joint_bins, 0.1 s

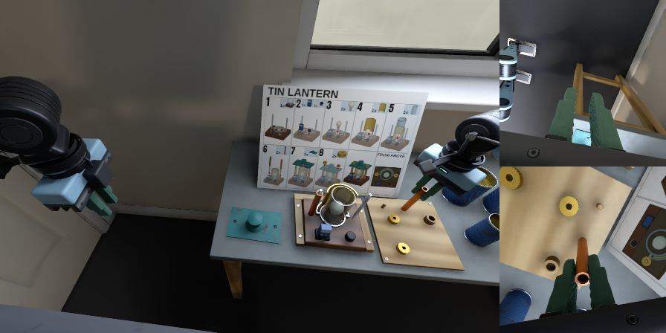R joints 109 54 -95 80 -94 76 -101, 566 -396 96, 1 0 -100, 79 61 1, 14. L joints 138 69 -112 130 92 -83 -26, 391 304 206, 0 1 -100, 100 7 0, 17. Torso joints 383. Base. Head 6 50. Camera 200 8 581, 64 7 -77, 11 -99 0

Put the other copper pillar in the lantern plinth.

130 129 129 130 129 131 129 0 128 128 128 128 128 128 128 39 128 128 128 128 128 128
